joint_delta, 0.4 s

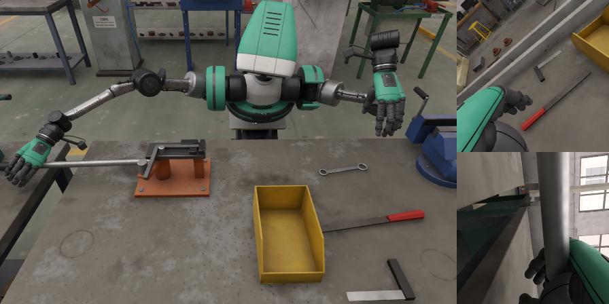R joints -24 128 -29 41 -114 -32 -134, 602 -818 46, 38 -65 -65, 92 27 27, 20, tips 15 30 124, 21 65 125, 4 65 125, -12 65 122, -27 68 109. L joints 121 46 -42 91 69 -115 32, 565 264 242, 1 0 -100, -100 -1 -1, 96, tips 15 12 123, 21 -106 124, 4 -106 125, -13 -107 122, -28 -104 102. Torso joints 75. Camera 1270 -163 707, -77 1 -64, 1 100 0

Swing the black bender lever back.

R468543487501497541557487t501507500i500499500l500499500
